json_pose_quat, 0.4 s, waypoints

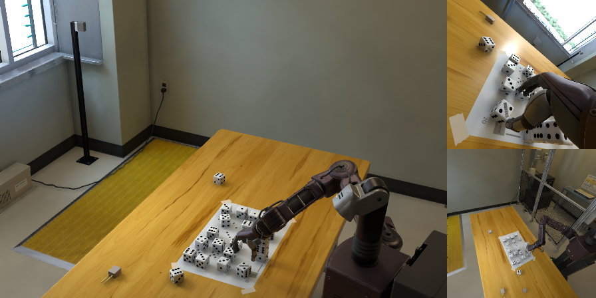R 501 -144 87, 1 -1 -100, 100 -3 1, 56, tips 12 5 105, 20 73 106, 5 74 105, -8 34 55, -18 32 50. Base. Camera -345 1080 1261, 54 -70 -47, -78 -62 2
{"arm": {"position": [0.501, -0.144, 0.087], "rotation": [0.005, 0.719, 0.695, 0.000], "gripper": 0.056, "thumb": [0.012, 0.005, 0.105], "index": [0.020, 0.073, 0.106], "middle": [0.005, 0.074, 0.105], "ring": [-0.008, 0.034, 0.055], "little": [-0.018, 0.032, 0.050]}, "base": [0.000, 0.000, 0.000]}

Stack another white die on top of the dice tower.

{"arm": {"position": [0.501, -0.143, 0.060], "rotation": [0.002, 0.731, 0.682, 0.004], "gripper": 0.055, "thumb": [0.012, 0.006, 0.105], "index": [0.020, 0.074, 0.105], "ring": [-0.009, 0.034, 0.055]}}
